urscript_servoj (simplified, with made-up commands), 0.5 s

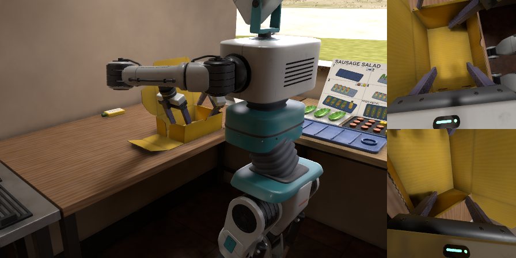R joints 99 32 -120 125 -136 80 29, 486 -156 66, 62 -15 -77, 74 -20 64, 91. L joints 87 31 -100 98 -85 56 -22, 458 13 49, 3 -41 -91, -100 -6 0, 96. Torso joints 384. Base. Camera -564 927 550, 67 -65 -36, -69 -72 0
right: servoj([1.7317, 0.5561, -2.0908, 2.1772, -2.3786, 1.4043, 0.5093])
right: rq_move(73)
left: servoj([1.5208, 0.5400, -1.7441, 1.7182, -1.4878, 0.9842, -0.3823])
left: rq_move(64)
set_torso([0.384])
set_base([0.000, 0.000, 0.0000])

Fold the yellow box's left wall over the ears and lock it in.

right: servoj([1.7290, 0.5515, -2.1112, 2.1333, -2.3277, 1.3507, 0.4822])
right: rq_move(79)
left: servoj([1.7282, 0.5876, -1.7640, 1.7587, -1.3763, 1.2387, -0.3726])
left: rq_move(80)
